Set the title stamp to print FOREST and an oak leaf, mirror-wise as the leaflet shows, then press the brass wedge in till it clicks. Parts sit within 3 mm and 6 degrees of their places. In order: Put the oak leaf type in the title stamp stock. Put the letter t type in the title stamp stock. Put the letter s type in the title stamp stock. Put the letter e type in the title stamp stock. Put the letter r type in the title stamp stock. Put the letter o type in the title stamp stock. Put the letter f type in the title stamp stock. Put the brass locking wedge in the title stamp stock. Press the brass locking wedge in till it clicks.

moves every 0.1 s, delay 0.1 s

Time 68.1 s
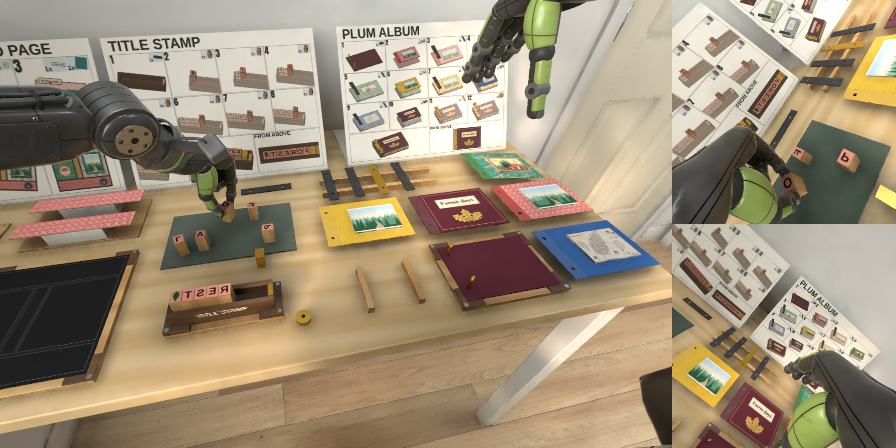C543 R548534349500600500471500596096t515488623i521606624m504606625r487607622l472604602e602543309 L451585357500600500471500404007t515469624i516440625m506456565r491459557l479460552e399518274

L508489473500487500500
L512493464500486500500e504480486
L515494457500486500500m500500499r500498499l500499499
L517495453500485500500
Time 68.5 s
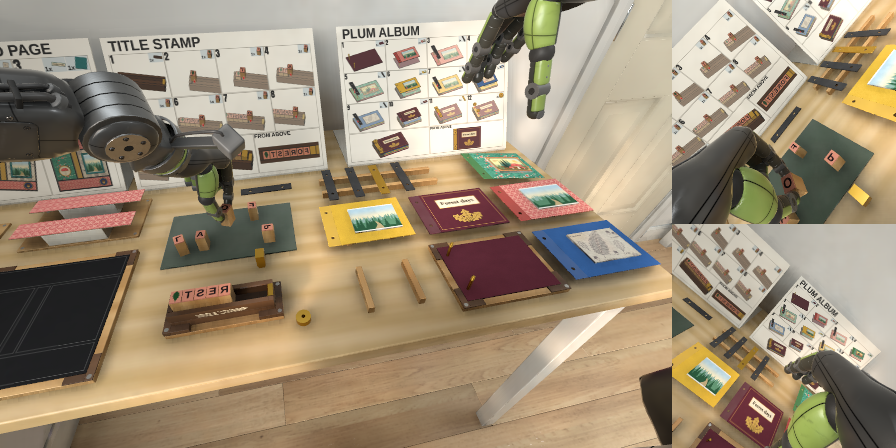C543 R548534349500600500471500596096t515488623i521606624m504606625r487607622l472604602e602543309 L454580346499600500488500401007t515469624i516440625m506455563r490458557l478459551e401509268

L517495451499485500500
L516497454499486500500e515478488
L513498462499489500500e515481490
L509502471499492500500e513487495
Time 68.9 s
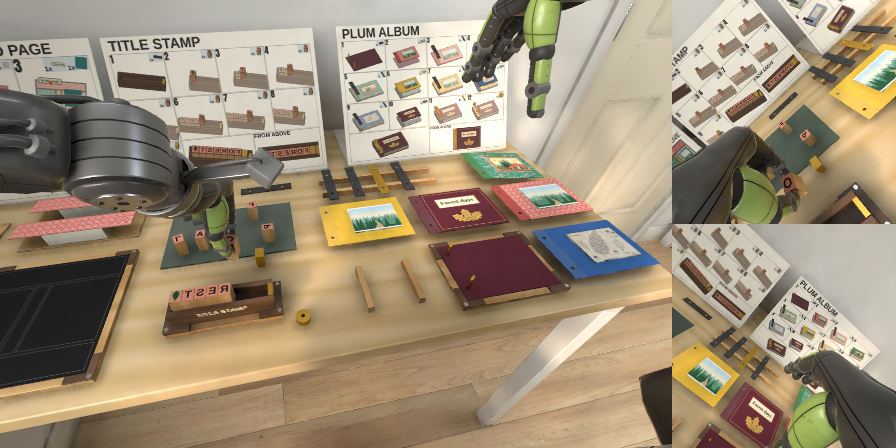C543 R548534349500600500471500596096t515488623i521606624m504606625r487607622l472604602e601543310 L461579327499600500509501400007t515469624i516440625m506455563r490457556l478458551e405499262

L506507480499494499500
L504510488500496499500
L501511494
L500509498499500500500
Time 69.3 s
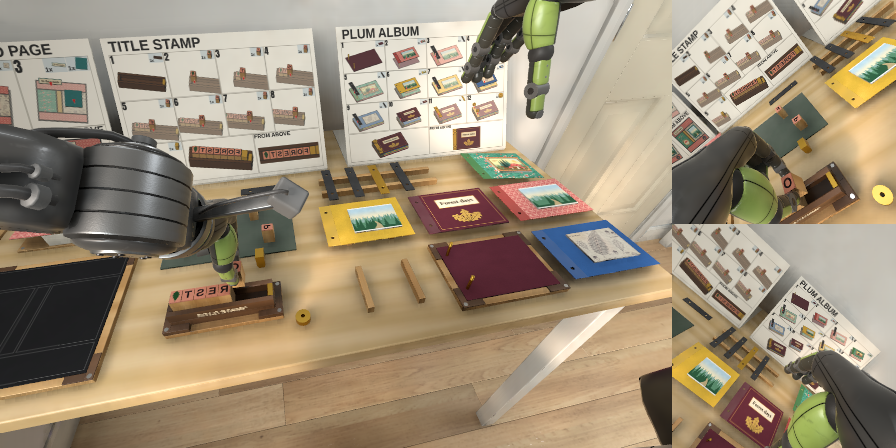C543 R548534349500600500471500596096t515488623i521606624m504606625r487607622l472604602e601543310 L465581318500600501519501402007t515469624i516440625m506455563r490457556l478458551e409496262

hold
hold
hold
L499499498
L498501498501499500500
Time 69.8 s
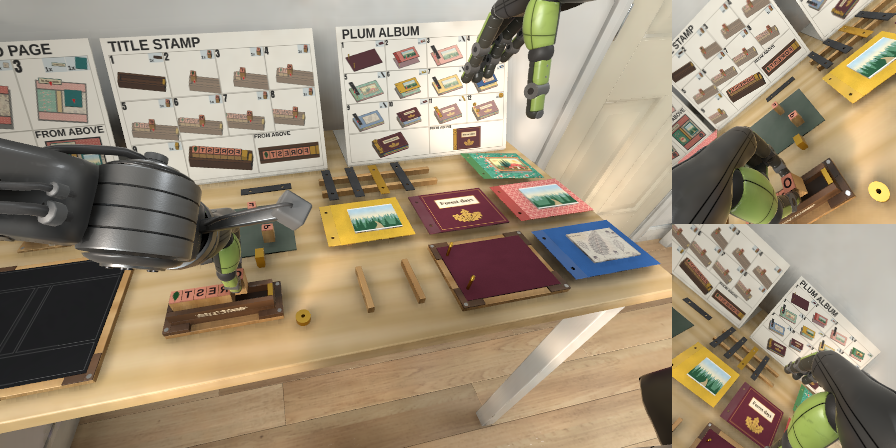C543 R548534349500600500471500596096t515488623i521606624m504606625r487607622l472604602e601543310 L465584317500600500519500402007t515469624i516440625m506455563r490457556l478458551e409497263

L497503498
L497504498501499500500
L498505498
L499505498
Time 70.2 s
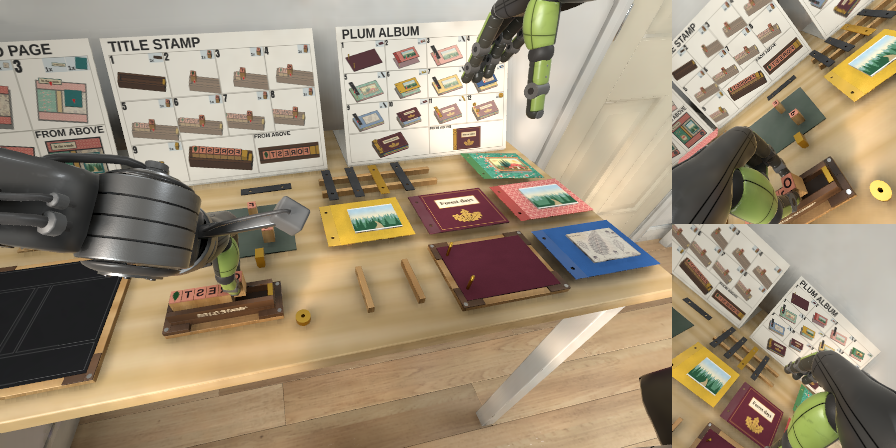C543 R548534349500600500471500596096t515488623i521606624m504606625r487607622l472604602e601543310 L464585317500600501520501402007t515469624i516440625m506455563r490457556l478458551e409497263

L499505499
L499505499
L499505499
L498504499
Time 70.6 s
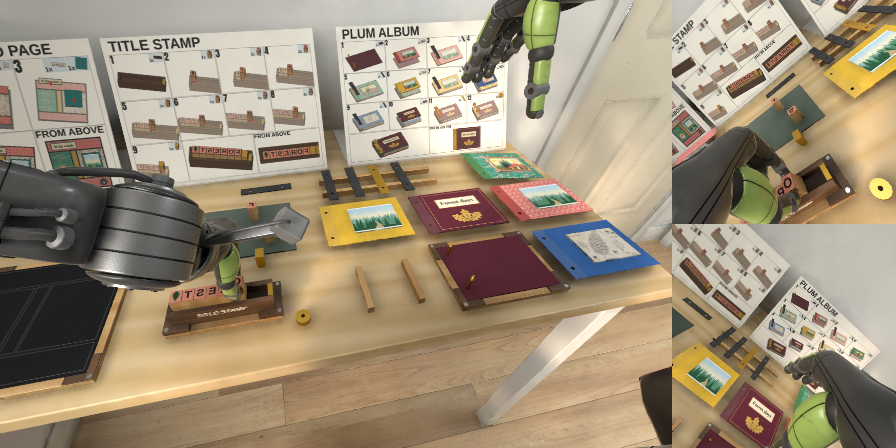C543 R548534349500600500471500596096t515488623i521606624m504606625r487607622l472604602e601543310 L464588317500600501520501402007t515469624i516440625m506455563r490457556l478458551e409498265

L498504499
L498503498
L497502498
hold
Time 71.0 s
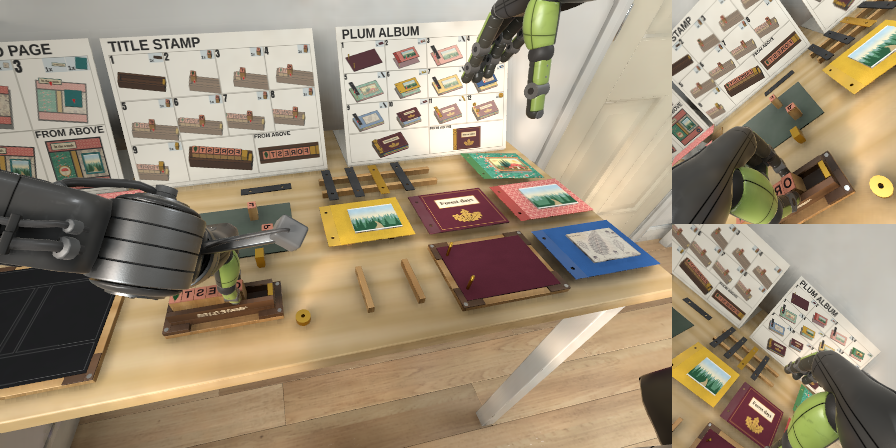C543 R548534349500600500471500596096t515488623i521606624m504606625r487607622l472604602e601543310 L463590317500600501520501402007t515469624i516440625m506455563r490457556l478458551e409499266

hold
Lt502484495i502515495
Lt501492498i501507498
Lt500501500i500499500
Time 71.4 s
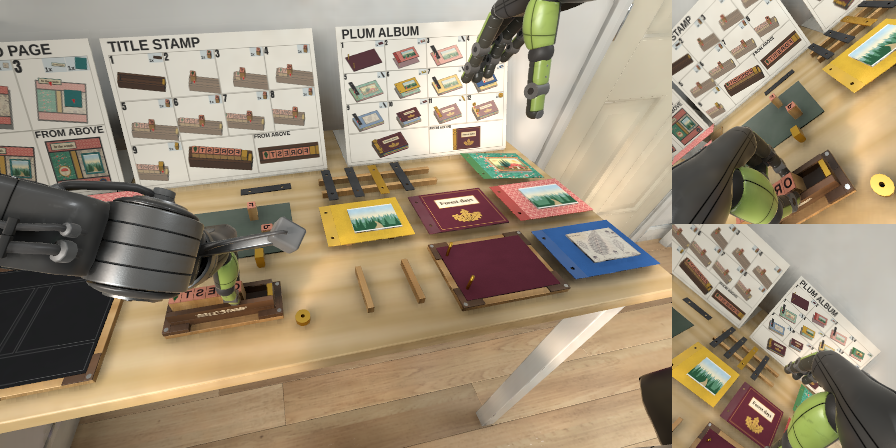C543 R548534349500600500471500596096t515488623i521606624m504606625r487607622l472604602e601543310 L463590317500600501520501402007t516470624i516440625m506455563r490457556l478458551e409499266

L499499499t500502500i500498500
Lt500504500i500496500
Lt500506500i500493500m500501503r500502502l500501502
Lt499505500m500500504r500501504l500501503
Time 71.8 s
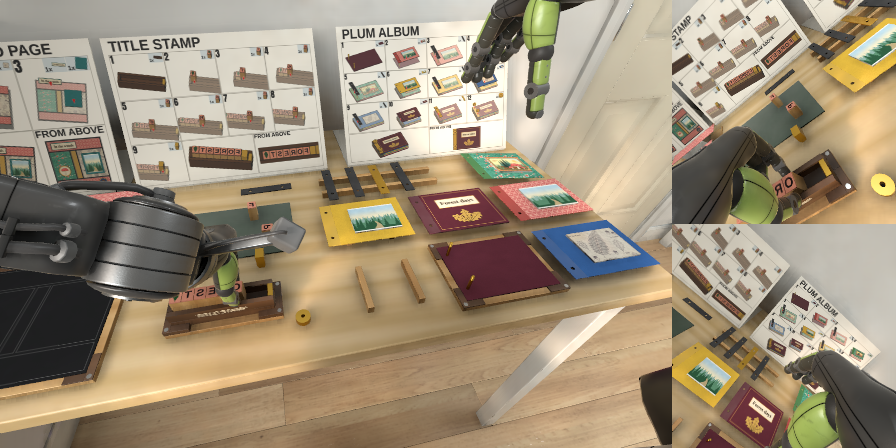C543 R548534349500600500471500596096t515488623i521606624m504606625r487607622l472604602e601543310 L463590317500600501520501402012t516473624i516436626m506455563r490457556l478458551e409499266

Lt499501500m500501508r500502507l501502506
Lm500501507l500501503
L500497499t500499500r500500504
L500493499m500500503r500500502l500500502
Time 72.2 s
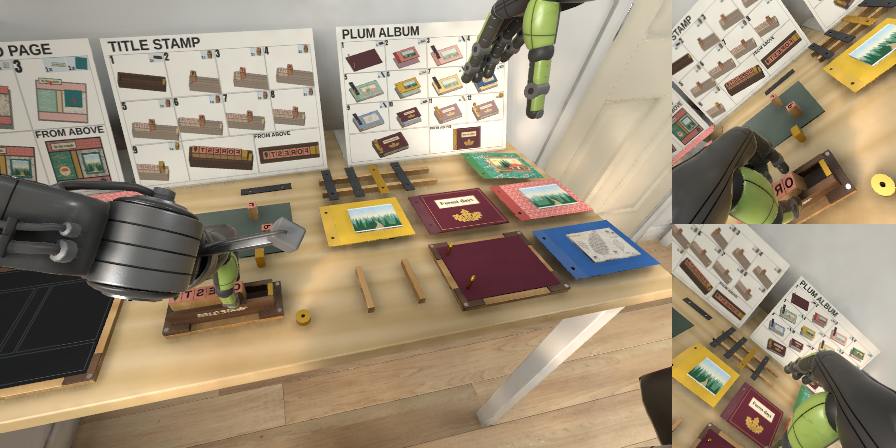C543 R548534349500600500471500596096t515488623i521606624m504606625r487607622l472604602e601543310 L463590317500600501520501402017t515475624i516431626m507457571r490459563l478460556e409499266

L499488499m500500502r500500502e500494492
L499486499m500500502e500493490
L499486503r500500502l500500502e499495493
L498487509r500501501e499498497
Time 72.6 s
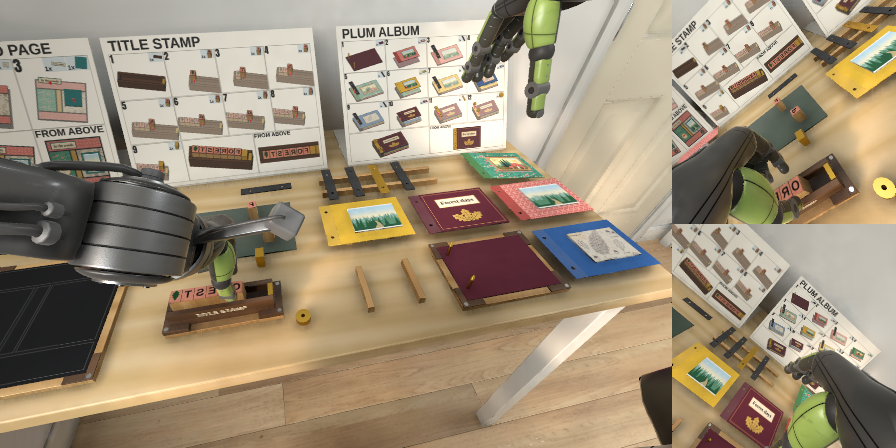C543 R548533349500600500471500596096t515488623i521606624m504606625r487607622l472604602e601543310 L463585317500600501520501402017t515475624i516431626m507457574r490459565l478460558e409497263

L497491517500499499500e501501502
L497496526l501501501
L496500534500499500500
L495501542
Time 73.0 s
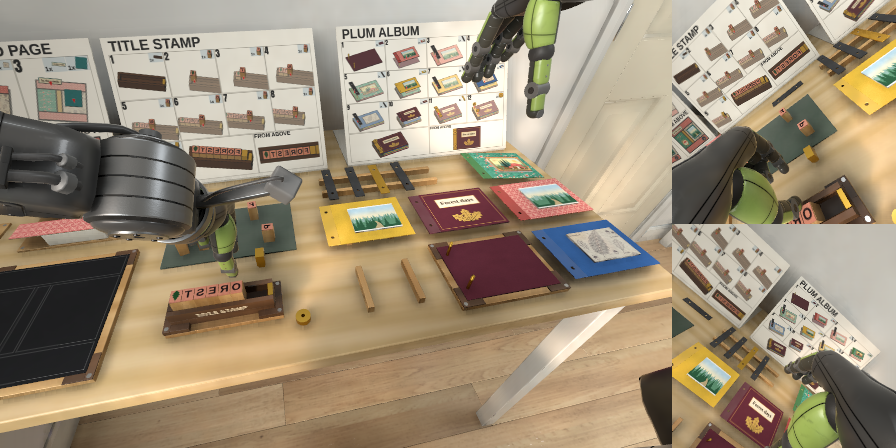C543 R548534349500600500471500596096t515488623i521606624m504606625r487607622l472604602e601543310 L462582326501600501521500402017t515475624i516431626m507457574r490460566l478461560e409498264

L495502546500499500500e510514522
L495503547e511515522
L495503548501499500500e507524525
L495503547e503532527
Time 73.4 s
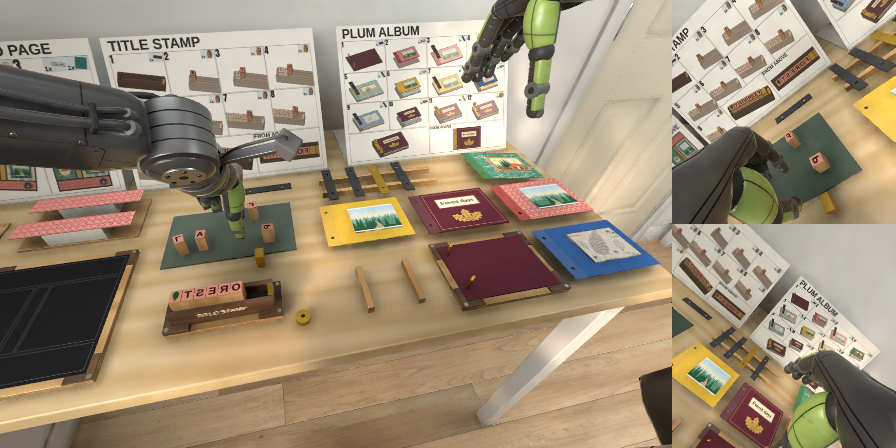C543 R548534349500600500471500596096t515488623i521606624m504606625r487607622l472604602e601543309 L460584346500600500522500403017t515475624i516431626m507457574r490460566l479461560e412504273

L495504542501499500500e501535526
L495504535e501534523
L496505526500499500500e502528517
L498505517
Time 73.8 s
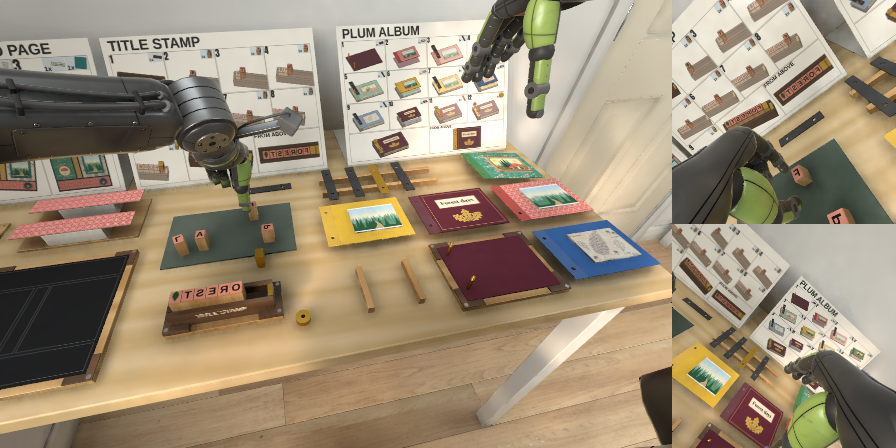C543 R548534349500600500471500596096t515488623i521606624m504606625r487607622l472604602e601543309 L459586363500600499524499403017t515475624i516431626m507457574r490460566l479461560e413518283

L499503509
hold
hold
L499499498501500500500
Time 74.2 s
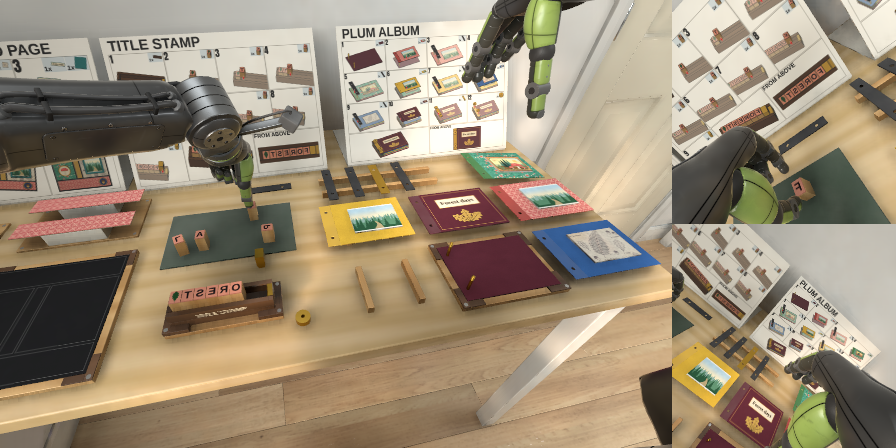C543 R548534348500600500471500596096t515488623i521606624m504606625r487607622l472604602e601543309 L458587367500600499524499403017t515475624i516431626m507457574r490460566l479461560e414523286

L499499499
hold
L500500499
L499502499
L499504500
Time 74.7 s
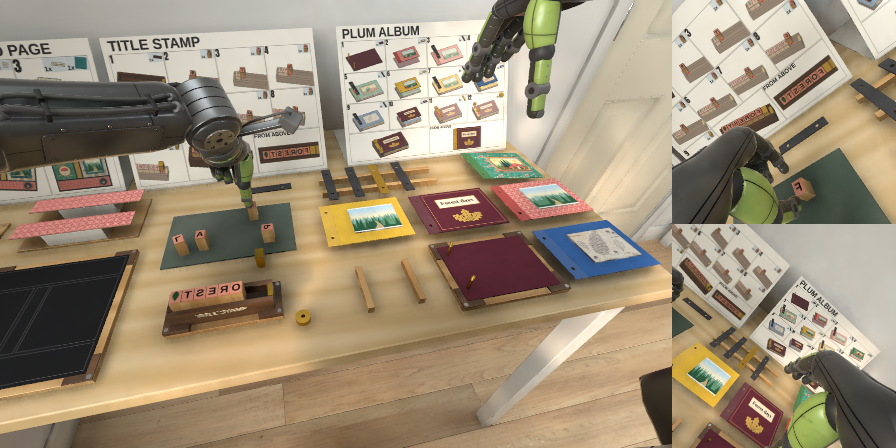C543 R548534348500600500471500596096t515488623i521606624m504606625r487607622l472604602e601543309 L458588367500600500524500403017t515475624i516431626m507457574r490460566l479461560e414523286

L499505500
L499505499
L499505498
L499505498
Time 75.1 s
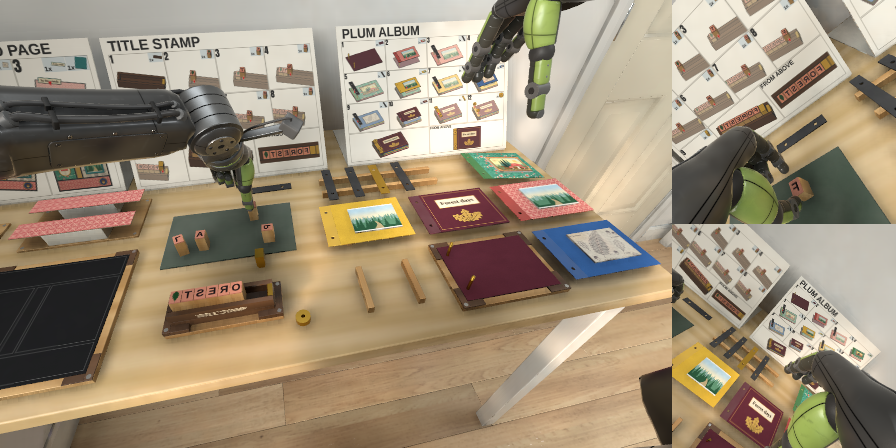C543 R548534348500600500471500596096t515488623i521606624m504606625r487607622l472604602e601543309 L458590367500600500524500403017t515475624i516431626m507457574r490460566l479461560e414524286

L500505499
L499504499
L499504499
L499504499
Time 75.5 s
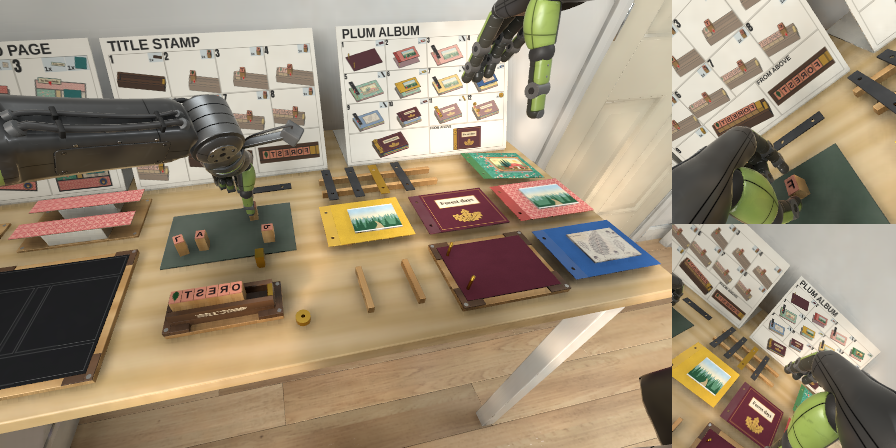C543 R548534348500600500471500596096t515488623i521606624m504606625r487607622l472604602e601543309 L458592367500600500524500403017t515475624i516431626m507457574r490460566l479461560e414525287

L500504499
L500502499
hold
hold
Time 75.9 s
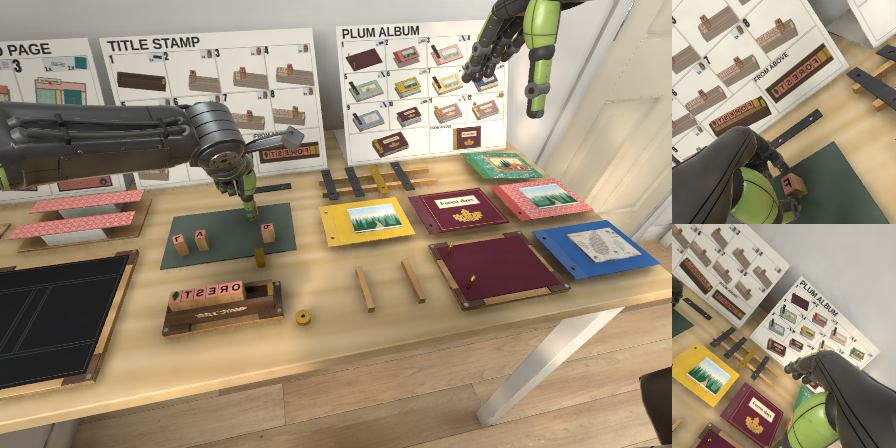C543 R548534348500600500471500596096t515488623i521606624m504606625r487607622l472604602e601543309 L458594367500600500524500403017t515475624i516431626m507457574r490460566l479461560e414526287

Lt500495500i500506500
hold
Lt500495500i500506500
Lt500496500i500506500
Lt500496500i500506500
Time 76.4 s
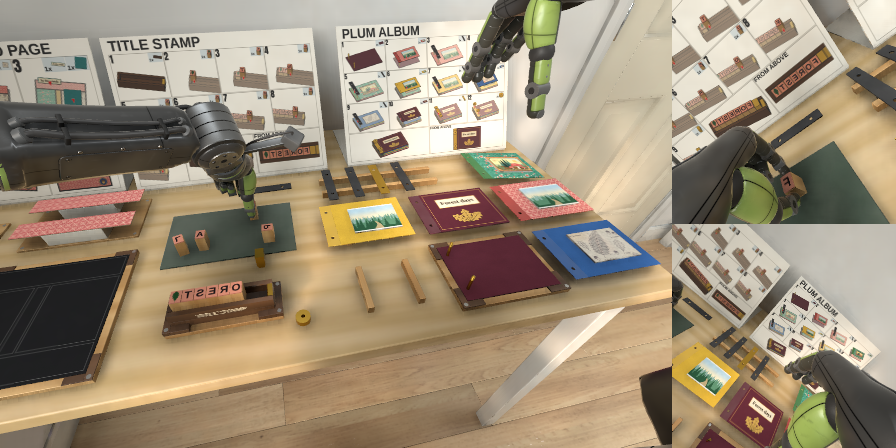C543 R548534348500600500471500596096t515488623i521606624m504606625r487607622l472604602e601543309 L458594367500600500524500403009t515471624i516437626m507457574r490460566l479461560e414526287

Lt500497499i500504499
Lt501491497i502510496m500500498r500499498l500500498
Lt502484495i503515494m500500497r500500497
Lt502482494i503516494m500500497r500500497l501500497
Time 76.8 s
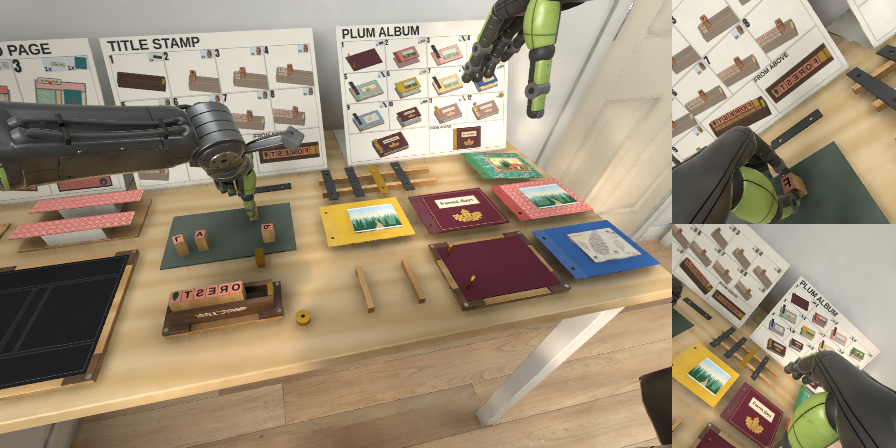C543 R548534348500600500471500596096t515488623i521606624m504606625r487607622l472604602e601543309 L458594367500600500524500403007t515470624i515439626m507457574r490460565l479461559e414526287

L499495499i502516494m500500497r500500497
L499491499m500500497r500500497l501499497
L499486499m500500497r500500497
L500482499t501483495m500500497r500500497l500500498
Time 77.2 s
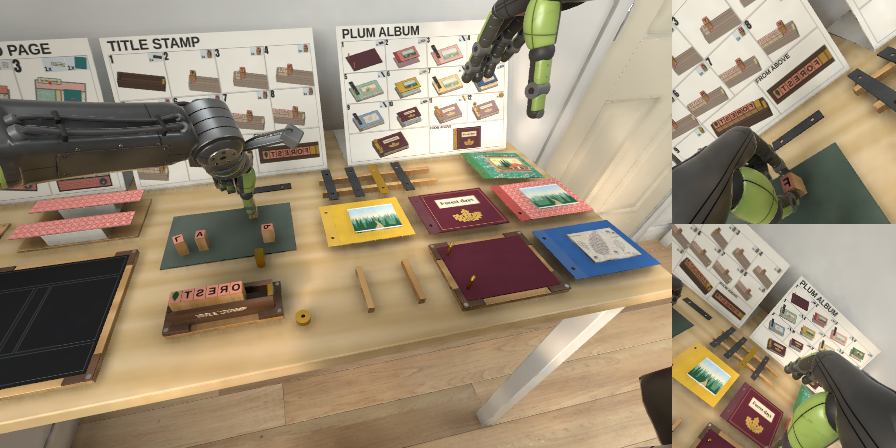C543 R548534348500600500471500596096t515488623i521606624m504606625r487607622l472604602e601543309 L458593367500600500524500403006t515469624i516440625m507457570r490460562l479461556e414525287

L500480499m500500497r500500497l500500498e503490497
L500481497500501500500
L501483492m500500497r500499498l500499498
L502484486500501500500
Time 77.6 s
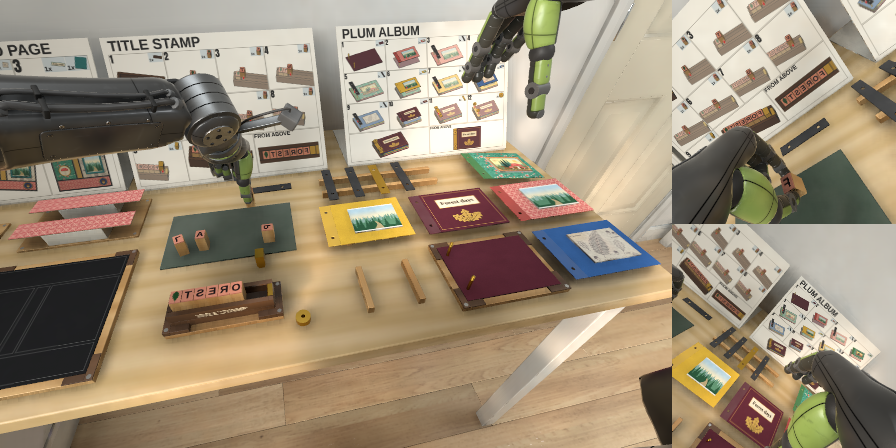C543 R548534348500600500471500596096t515488623i521606624m504606625r487607622l472604602e601543309 L458585367500600500523500403006t515469624i516440625m507456566r491460558l479460553e414522286

L504488477
L506492468500501500500m500499498r499499499l500499499
L508494460e490483484
L509495454500501500500
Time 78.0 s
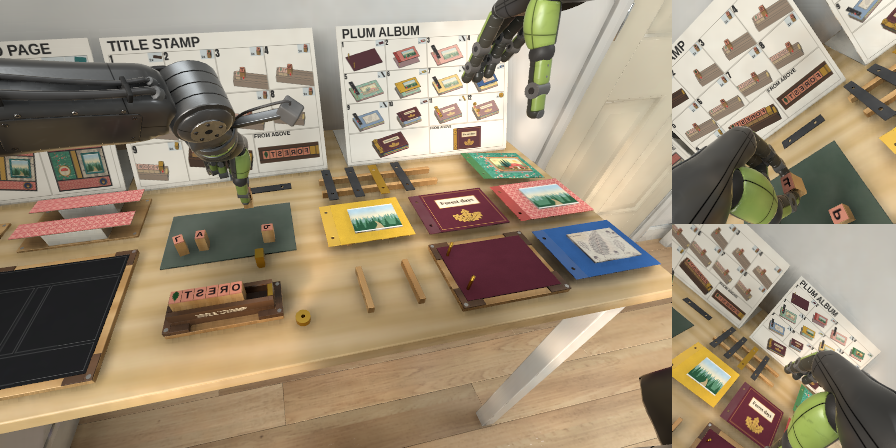C543 R548534348500600500471500596096t515488623i521606624m504606625r487607622l472604602e601543309 L460581358500600500522500402006t515469624i516440625m507456564r490459557l479459552e410517281

L510495452r500498499
L510496451500502500500
L509497451e494485484
L509498453499501500500e497485486
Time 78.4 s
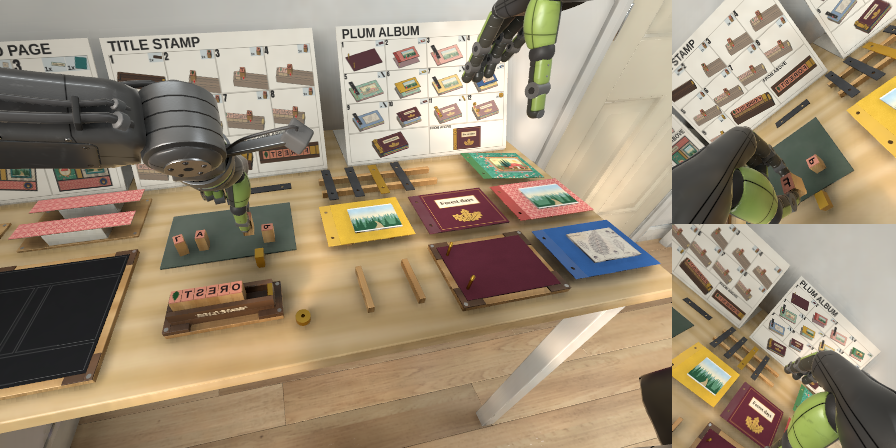C543 R548534349500600500471500596096t515488623i521606624m504606625r487607622l472604602e601543309 L464579339500600501520501402007t515469624i516440625m507455563r490457556l478458551e406510274

L508498460e499489489
L507500468499501500500e500493493
L505505477e501497497
L503509485e501500501
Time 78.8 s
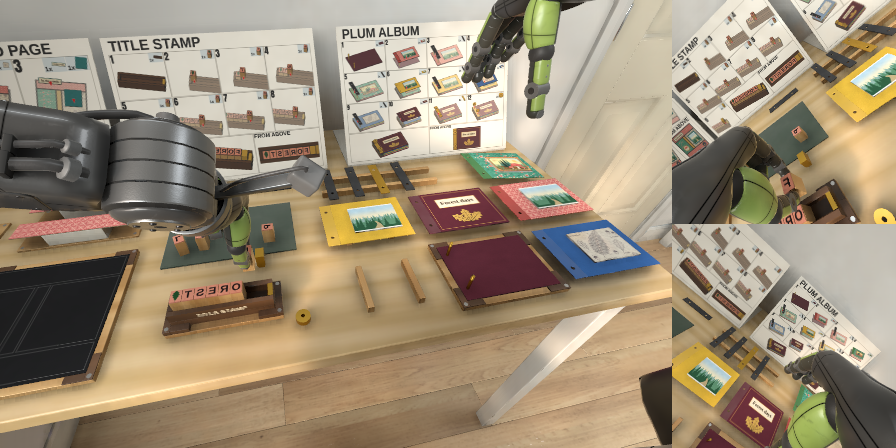C543 R548534349500600500471500596096t515488623i521606624m504606625r487607622l472604602e601543310 L468579322500600501519501402007t515469624i516440625m507455563r490457556l478458551e405505269

L501511492e502502504
L500510497
hold
L499501499
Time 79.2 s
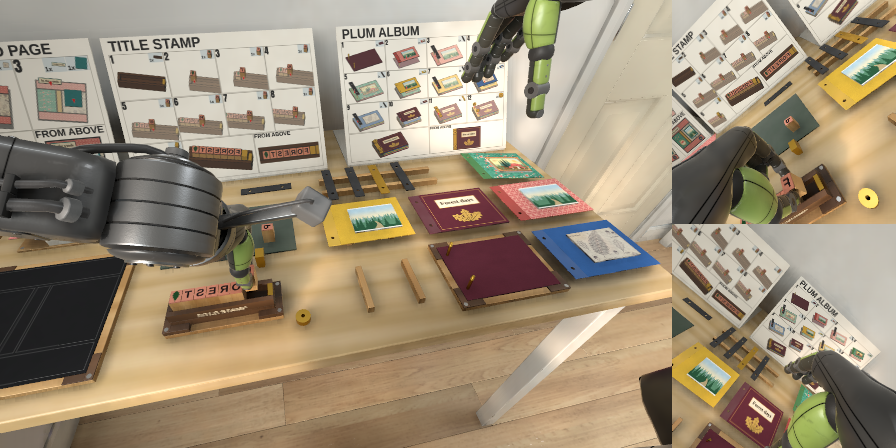C543 R548534349500600500471500596096t515488623i521606624m504606625r487607622l472604602e601543310 L469583318500600500519501402007t515469624i516440625m507455563r490457556l478458551e406506270

hold
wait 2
L499502498
L498504498501499500500
L498505498
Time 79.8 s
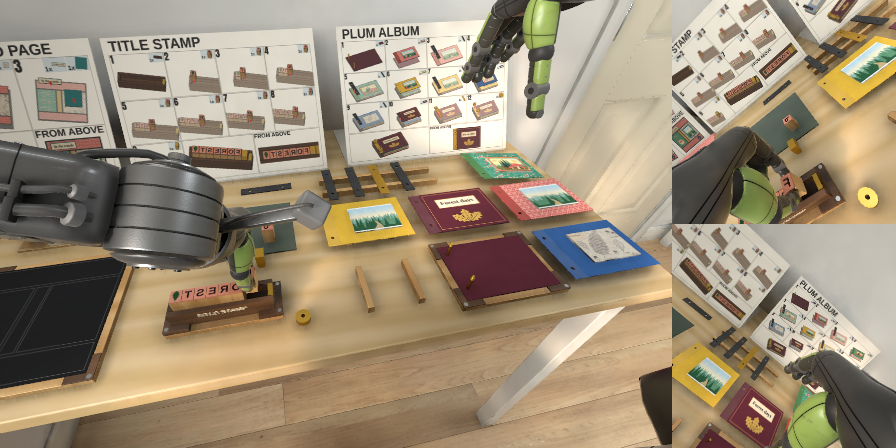C543 R548534349500600500471500596096t515488623i521606624m504606625r487607622l472604602e601543310 L469584318500600500519500402007t515469624i516440625m507455563r490457556l478458551e405506270

L498505498501499499500
L499505499
L499505499
L499505499
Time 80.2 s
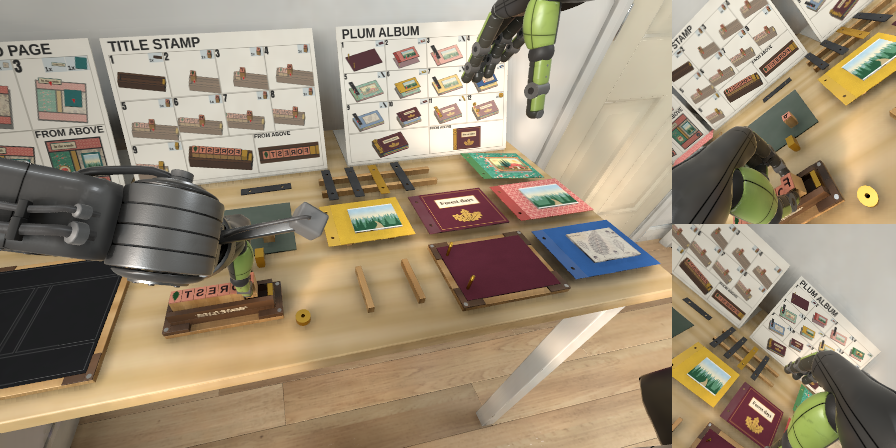C543 R548534349500600500471500596096t515488623i521606624m504606625r487607622l472604602e601543310 L468587318500600502520501402007t515469624i516440625m507455563r490457556l478458551e405507271

L499504499
L499504498
L498504498
hold
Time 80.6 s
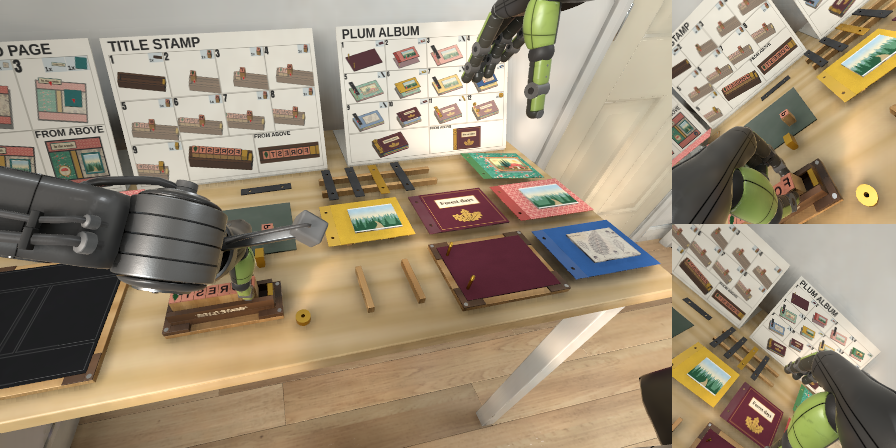C543 R548534349500600500471500596096t515488623i521606624m504606625r487607622l472604602e601543310 L468589318500600501520501402007t515469624i516440625m507455563r490457556l478458551e405509272

L497501499
Lt503482494
hold
hold
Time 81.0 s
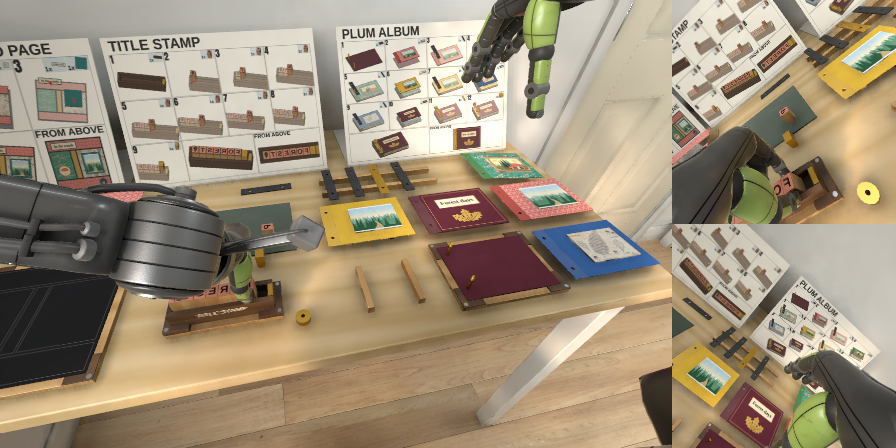C543 R548534349500600500471500596096t515488623i521606624m504606625r487607622l472604602e601543310 L467590318501600502520501402007t515469624i516440625m507455563r490457556l478458551e405509272

hold
Lt501485496i502513496
Lt501494499i501506499
Lt500501500i500499500
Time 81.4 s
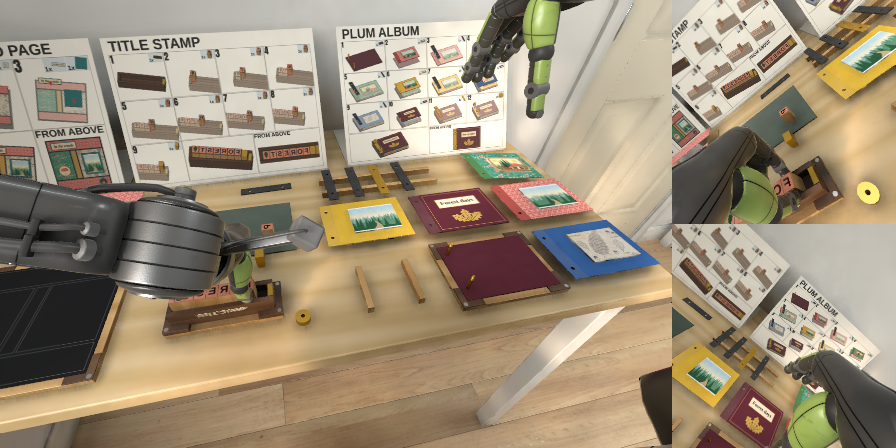C543 R548534349500600500471500596096t515488623i521606624m504606625r487607622l472604602e601543310 L467590318500600502520501402007t515469624i515439625m507455563r490457556l478458551e405509272

Lt500503500i500498500
Lt500505499i500496499
Lt500506500i500493500m500501504r500502504l500501501
Lt500503500l500502505
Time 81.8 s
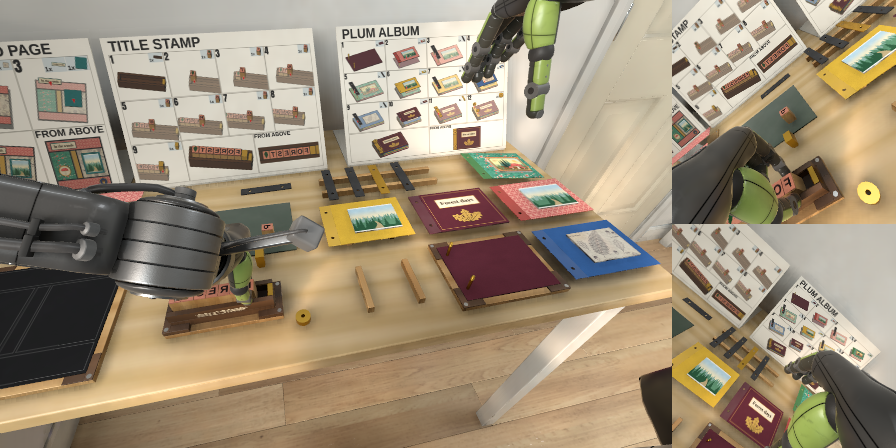C543 R548534349500600500471500596096t515488623i521606624m504606625r487607622l472604602e601543310 L467590318500600502520501402013t515473624i516436625m507455563r490457556l478458551e405509272

Lm500500506r500502507l500501504
Lm499500506l500501503
L500496499m499500506r500500504l500500502
L500492499m500500505r500500502
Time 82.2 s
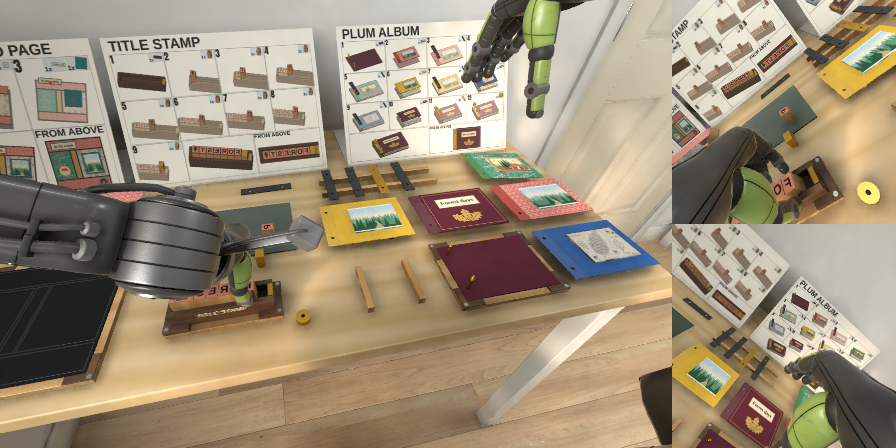C543 R548534349500600500471500596096t515488623i521606624m504606625r487607622l472604602e601543310 L467590318500600502520501402017t515475624i515431626m507456569r490460563l478460555e405509272

L499488499m500500502r500500502l501500502
L499485500m500500502
L499487516l501500502e503496499
L499492538499501501500r500500501e507503508
